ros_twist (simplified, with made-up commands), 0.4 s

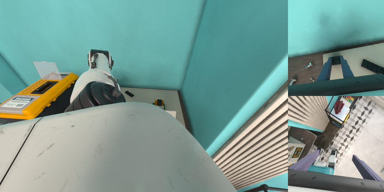R 344 -144 419, 0 0 -100, 0 -100 0, 128. L 71 929 48, 25 53 -81, 90 -43 0, 30. Base. Head 73 40. Camera 95 82 607, 22 74 -64, 96 -29 0

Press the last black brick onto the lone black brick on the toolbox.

right_twist: {linear: {x: 0.000, y: 0.000, z: 0.000}, angular: {x: 0.00, y: 0.00, z: 0.00}}
right_gripper: {position: 0.128}
left_twist: {linear: {x: 0.135, y: -0.210, z: 0.069}, angular: {x: 0.02, y: 0.01, z: -0.80}}
left_gripper: {position: 0.001}
cmd_vel: {linear: {x: 0.000, y: 0.000}, angular: {z: 0.000}}
head: {pan: 0.00, tilt: 0.00}
